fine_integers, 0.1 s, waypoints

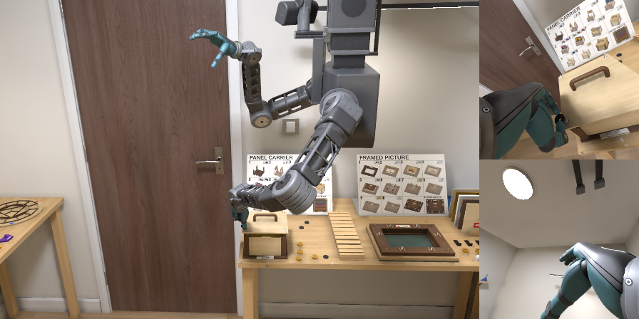R 503 91 834, 53 77 -34, 48 6 88, 96, tips 15 -12 123, 21 106 124, 4 106 125, -13 107 122. L 386 106 144, -3 -2 -100, -30 96 0, 7, tips 18 -31 107, 18 -61 108, 6 -45 64, -10 -42 57. Base. Camera 210 1599 992, 11 -93 -35, -99 -11 -3
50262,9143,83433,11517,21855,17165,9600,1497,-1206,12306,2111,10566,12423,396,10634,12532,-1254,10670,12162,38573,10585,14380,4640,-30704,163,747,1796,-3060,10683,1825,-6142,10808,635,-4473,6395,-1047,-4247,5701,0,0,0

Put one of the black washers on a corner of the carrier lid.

50261,9147,83481,11470,21767,17129,9600,1492,-1200,12307,2112,10562,12425,393,10631,12533,-1256,10666,12164,37977,10519,13980,4647,-30718,137,0,1746,-3269,10472,1890,-5725,10610,635,-4475,6387,-1043,-4154,5748,6,-5,1
